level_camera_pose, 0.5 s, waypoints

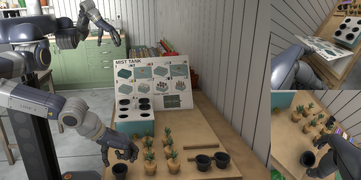R -84 474 580, 0 100 0, 96 0 26, 65, tips 15 7 124, 24 87 125, 7 87 125, -10 40 66, -22 39 59. L -167 199 1228, 0 100 0, -92 0 40, 96, tips 15 12 123, 21 -106 124, 4 -106 125, -13 -107 122, -28 -104 102. Base. Camera 560, -2 37 93, 100 6 0
R479618395500600500596500526065t500500500i500500500m500500500r500500500l500500500 L458550557500600500408500540096t500500500i500500500m500500500r500500500l500500500 B500500500

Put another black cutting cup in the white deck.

R479626395500600499597500526042t500510500i500491500m500491500
